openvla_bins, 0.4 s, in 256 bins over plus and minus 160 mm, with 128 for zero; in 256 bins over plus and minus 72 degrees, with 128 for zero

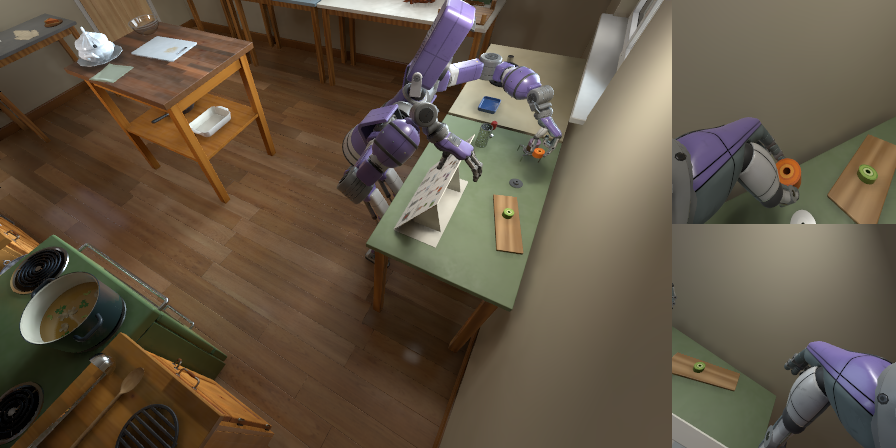R 388 -172 992, 23 64 74, 83 27 -49, 96, tips 15 -12 123, 21 106 124, 4 106 125, -13 107 122. L 851 -300 1304, -20 81 55, -77 -47 42, 20, tips 15 -20 125, 15 -68 126, 7 -44 66, -10 -41 59. Base. Camera 1119, -8 -58 -81

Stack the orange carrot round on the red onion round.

128 128 128 128 128 128 255 128 128 128 128 128 128 128 128 128 128 128 128 166 69 158 128 126 126 14 128 128 128 128 128 128 128 128 128 128 128 128 128 128 128
